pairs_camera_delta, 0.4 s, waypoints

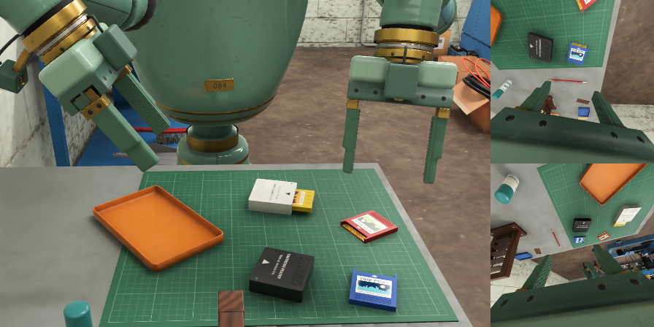R -100 -27 560, 57 73 37, 0 -46 89, 79. L 165 4 607, -10 99 12, 97 13 -23, 79. Camera 1254, 1 -89 -45

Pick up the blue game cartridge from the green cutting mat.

R: position x=+1 y=+106 z=+46 rotation rx=+2.3 ry=-0.1 rz=+0.3 | L: position x=+1 y=+93 z=+47 rotation rx=+0.0 ry=+0.0 rz=+0.1
